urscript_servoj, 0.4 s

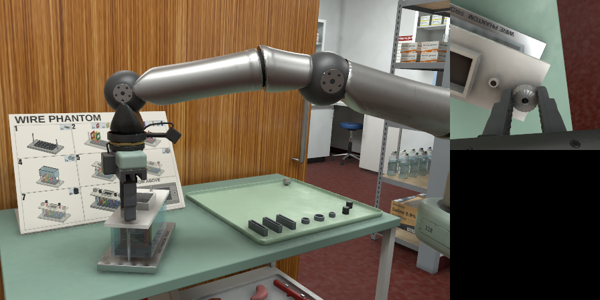R joints 5 69 -5 33 5 78 160, 763 -79 981, 0 0 -100, -22 97 0, 27. Torso joints 590. Base. Camera 738 644 1242, -21 -96 -19, -98 21 4
servoj([0.0826, 1.2048, -0.0887, 0.5731, 0.0814, 1.3686, 2.7862])
rq_move(193)
set_torso([0.590])
set_base([0.000, 0.000, 0.0000])

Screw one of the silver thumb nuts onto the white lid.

servoj([0.0974, 1.1986, -0.0351, 0.5818, 0.0314, 1.3627, 2.3820])
rq_move(158)
set_base([0.000, 0.000, 0.0001])
